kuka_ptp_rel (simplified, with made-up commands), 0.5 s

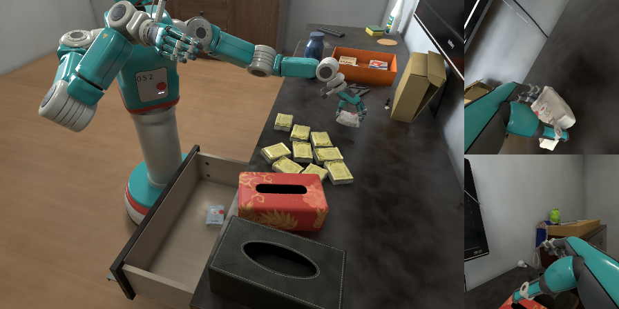R joints 96 19 -47 127 22 -88 113, 419 40 851, 49 80 -35, 86 -38 33, 63, tips 10 -8 81, 14 69 82, 3 70 83, -8 70 80, -19 69 68. L joints 39 59 13 52 49 -52 -6, 392 527 547, 11 7 -99, -82 -55 -14, 60, tips 11 2 83, 14 -68 83, 2 -68 83, -8 -66 80, -19 -64 70. Torso joints 18. Camera 882 -124 1022, -68 34 -65, 45 89 0

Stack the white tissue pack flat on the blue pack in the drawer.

L: PTP_REL {A1 -0.63, A2 1.31, A3 0.76, A4 2.60, A5 -0.03, A6 -2.43, A7 1.67}
L: GRIP(58.2)
L: SET_thumb({thumb_x -0.7, thumb_y 2.9, thumb_z -0.7})
L: SET_middle({middle_x 0.0, middle_y -0.9, middle_z -0.4})
L: SET_ring({ring_x 0.0, ring_y 1.6, ring_z -0.4})
L: SET_little({little_x 0.0, little_y 1.4, little_z 1.2})
